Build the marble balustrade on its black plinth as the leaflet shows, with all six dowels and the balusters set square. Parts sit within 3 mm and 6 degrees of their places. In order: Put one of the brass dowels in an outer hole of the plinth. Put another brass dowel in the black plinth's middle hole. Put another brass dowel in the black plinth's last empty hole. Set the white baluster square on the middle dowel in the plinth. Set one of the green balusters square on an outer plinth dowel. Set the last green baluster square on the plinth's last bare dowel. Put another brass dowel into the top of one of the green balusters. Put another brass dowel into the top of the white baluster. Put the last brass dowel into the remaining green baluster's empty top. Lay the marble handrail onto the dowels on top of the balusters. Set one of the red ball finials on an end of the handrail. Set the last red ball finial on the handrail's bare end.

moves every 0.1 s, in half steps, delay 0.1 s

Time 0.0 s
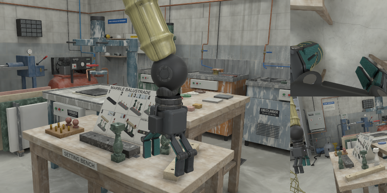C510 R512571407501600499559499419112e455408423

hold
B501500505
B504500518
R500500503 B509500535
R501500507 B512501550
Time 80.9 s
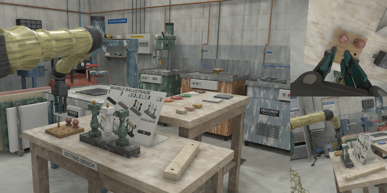C510 R372596640500600499577500437024e434496546

R498524501
R502510499
hold
hold
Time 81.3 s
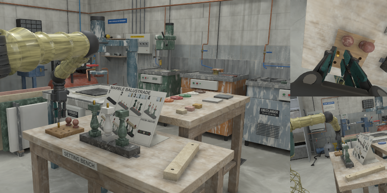C510 R371601640500600500577500437024e433498547

hold
hold
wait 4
R501524497e501520502
R501550497e497538503
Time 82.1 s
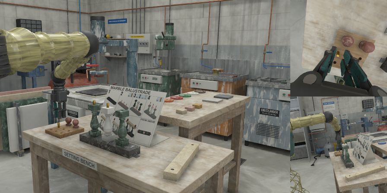C510 R372605640500600500577500437024e434500547

R500556500
R500542500
R500520500
R499508498500500500476
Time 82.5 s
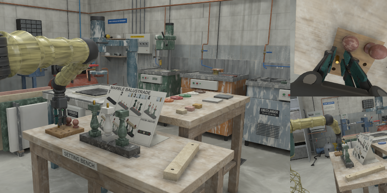C510 R371612640500600500577500437024e432506548

R500502500
R500502500
hold
hold
R499476498
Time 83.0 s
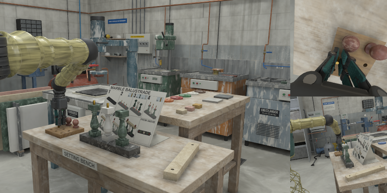C510 R372613640500600500577500437011e432506548

R502446495e516462493
R514420483e535442485
R525412467e550432476
R536410453e562428468
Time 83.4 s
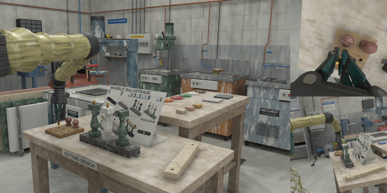C510 R373600637500600501577500437011e439494545

R545414447e568430461
R551422442e569430454
R557428440e570436450
R563432439e571446447
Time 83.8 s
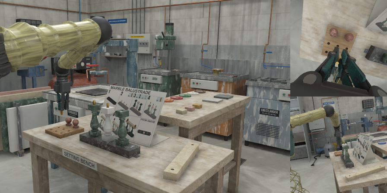C510 R383582626500600501577501437011e454479535

R567436440e570446441
R571442438e568450437
R573446437e569460434
R577452437e568464431
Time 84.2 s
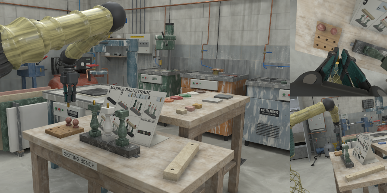C510 R398569613500600501577501437011e470468521

R581456440e566468427
R583460439e562472427
R583464439e560476423
R585466440e560480419
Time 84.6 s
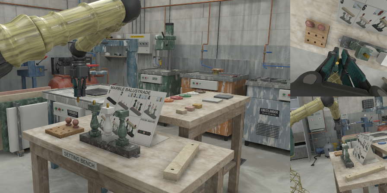C510 R416560599500600501577501437011e484461504

R588468441e558484418
R588472441e555488417
R590476441e552492414
R590480441e547496414
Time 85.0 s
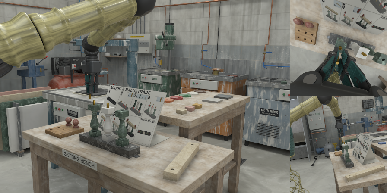C510 R435553587500600501577501437011e496458485

R590484441e546500412
R590488442e543504413
R590494442e539508415
R590506442e536516418
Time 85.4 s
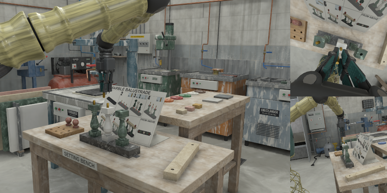C510 R455550574500600500577501437011e506460466

R586516447e532520425
R567532459e525524447
R543544474e518524470
R519540489
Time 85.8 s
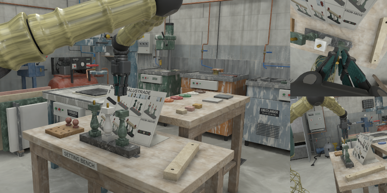C510 R473556563500600500577500437011e511465454

R503526497
hold
hold
hold
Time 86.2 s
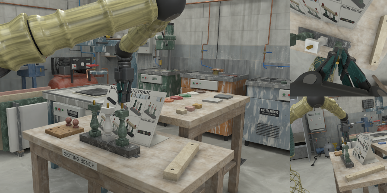C510 R473560562500600500577500437011e512466454

R500500500
R500502500
R500508500
R499514503
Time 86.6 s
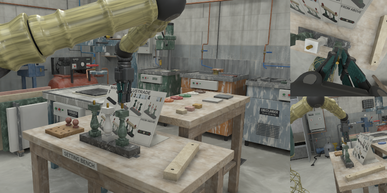C510 R473561562500600500577500437011e512466454

R499518503
R498520501
R499524498
R499532498e504518505
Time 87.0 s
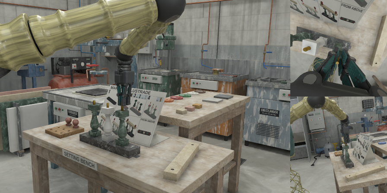C510 R473564563500600500577500437011e512467455

R500544500e505524507
R500548500e505522507
R502538499
hold
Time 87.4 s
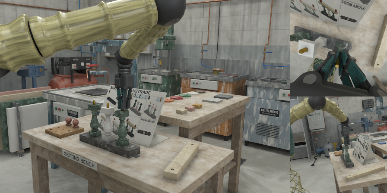C510 R473568563500600500577500437011e512470456

hold
hold
R500508500
R500502500500500500510
R500500500500500500508
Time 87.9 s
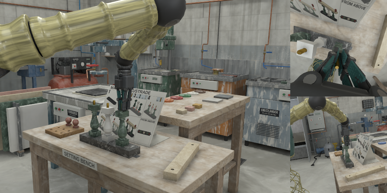C510 R473569563500600500577500437011e512470456

hold
hold
R499496498
R499478498
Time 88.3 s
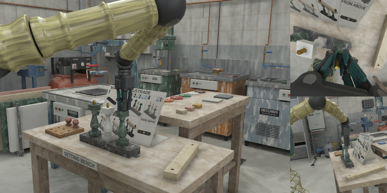C510 R473569563500600500577500437019e512470456

R498460501
R498452501e499484487
R498458501
R500476500
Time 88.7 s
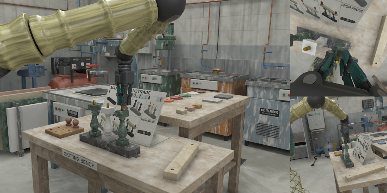C510 R473561563500600500577500437019e512466454

R500492500
hold
R498500501500500500481
hold
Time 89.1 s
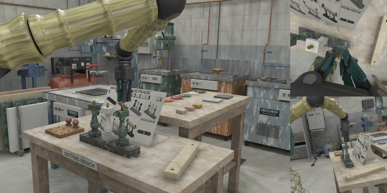C510 R473559563500600500577500437019e512466454

hold
hold
hold
R500510500
